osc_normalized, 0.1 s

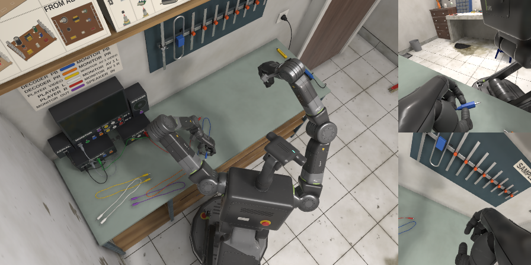R 501 59 527, 0 0 -100, 87 50 0, 8, tips 18 31 106, 18 64 108, 7 43 74, -10 40 66, -22 39 60. L 305 246 40, -50 -4 -87, -6 100 0, 1, tips 18 -35 106, 18 -57 108, 7 -44 64, -10 -41 57, -21 -40 52. Base. Camera -344 288 1604, 45 1 -89, 15 -99 6

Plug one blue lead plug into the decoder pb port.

[0.000, 0.000, 0.000, 0.000, 0.000, 0.000, 0.83, 0.000, 0.000, 0.000, 0.000, 0.000, 0.000, 0.000, 0.000, 0.000, 0.000, 0.000, 0.000, 0.000, 0.000, 0.000, 0.000, 0.000, 0.000, 0.000, 0.000, 0.000, 1.00, 0.000, 0.000, 0.000, 0.000, 0.000, 0.000, 0.000, -0.006, -0.001, 0.000, 0.000, 0.000, -0.002, -0.006, -0.006, 0.000, 0.000, 0.000]
